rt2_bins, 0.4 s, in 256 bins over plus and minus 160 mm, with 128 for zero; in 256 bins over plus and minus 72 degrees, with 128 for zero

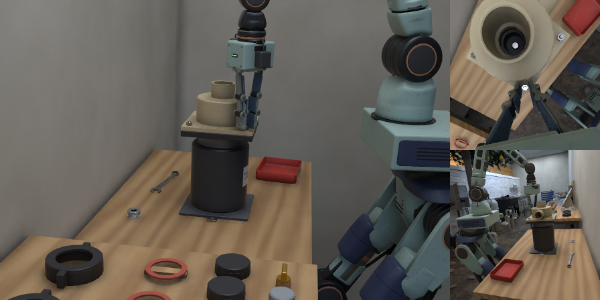R 404 20 249, 0 0 -100, -77 -63 0, 20. Camera 507 1360 571, -4 -96 -28, -100 3 4

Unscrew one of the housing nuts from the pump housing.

0 128 128 128 129 128 46 217
